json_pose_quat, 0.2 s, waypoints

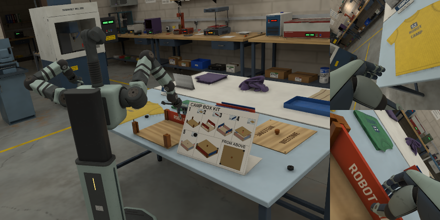R 458 -354 874, 3 -2 -100, 93 -36 4, 27, tips 13 20 105, 17 60 105, 3 59 105, -10 58 102. L 423 366 1061, -1 0 -100, -100 -5 1, 81, tips 13 10 103, 18 -89 104, 3 -89 105, -11 -90 102. Base. Camera -1352 -852 1613, 89 30 -34, 29 -95 -10
{"right": {"position": [0.458, -0.354, 0.874], "rotation": [0.017, 0.825, 0.565, 0.008], "gripper": 0.027, "thumb": [0.013, 0.020, 0.105], "index": [0.017, 0.060, 0.105], "middle": [0.003, 0.059, 0.105], "ring": [-0.010, 0.058, 0.102]}, "left": {"position": [0.423, 0.366, 1.061], "rotation": [0.003, 0.725, -0.689, -0.004], "gripper": 0.081, "thumb": [0.013, 0.010, 0.103], "index": [0.018, -0.089, 0.104], "middle": [0.003, -0.089, 0.105], "ring": [-0.011, -0.090, 0.102]}, "base": [0.000, 0.000, 0.000]}

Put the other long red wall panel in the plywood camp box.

{"right": {"position": [0.458, -0.354, 0.878], "thumb": [0.013, 0.019, 0.105], "index": [0.017, 0.058, 0.105], "middle": [0.003, 0.060, 0.105], "ring": [-0.010, 0.059, 0.102]}, "left": {"rotation": [0.003, 0.725, -0.689, -0.005]}}
